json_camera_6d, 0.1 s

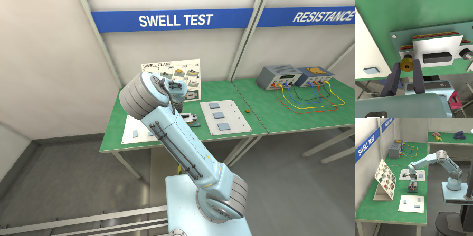R 1 -22 751, 0 65 76, 98 -17 14, 27. Base. Head -8 50. Camera 635, 0 -65 -76
{"arm": {"position": [0.001, -0.022, 0.751], "rotation": [-0.219, -0.740, 0.636, 0.976, -0.168, 0.140], "gripper": 0.027}, "base": [0.000, 0.000, 0.000], "head": [-0.134, 0.868]}

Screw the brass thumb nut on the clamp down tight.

{"arm": {"position": [0.001, -0.021, 0.750], "rotation": [-0.114, -0.757, 0.643, 0.993, -0.088, 0.072], "gripper": 0.040}, "base": [0.000, 0.000, 0.000], "head": [-0.134, 0.868]}
